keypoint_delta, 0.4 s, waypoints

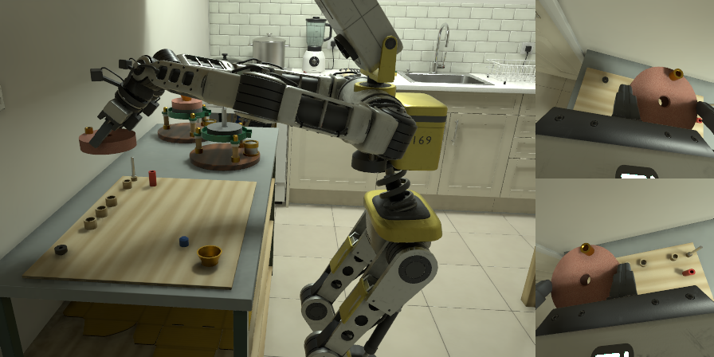R -380 310 1134, -66 75 4, 5 -1 100, 0. L -386 308 989, -66 75 2, 3 1 100, 0. Base. Camera 575, 1 37 93, 100 -2 0

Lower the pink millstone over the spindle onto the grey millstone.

R503496497498499492498500501 L503496507499498506498498497 B500500370
